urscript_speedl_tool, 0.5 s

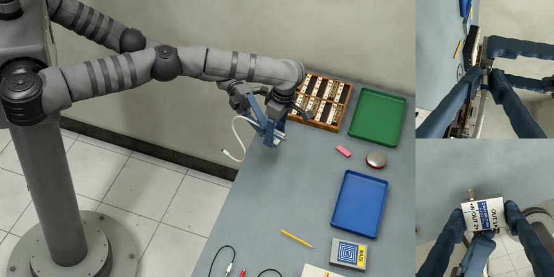R 230 1316 1219, -3 100 2, -56 0 -83, 54. L 201 1325 1250, 44 6 -90, 5 -100 -5, 10. Camera 2241, 2 74 67, 100 -2 0

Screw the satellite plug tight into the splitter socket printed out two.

speedl(in_tool([0.000, 0.000, 0.000, 0.00, 0.00, 0.00]), a=5) # right
rq_move(165) # right
speedl(in_tool([0.001, -0.003, 0.000, 0.45, 0.00, 0.78]), a=5) # left
rq_move(240) # left
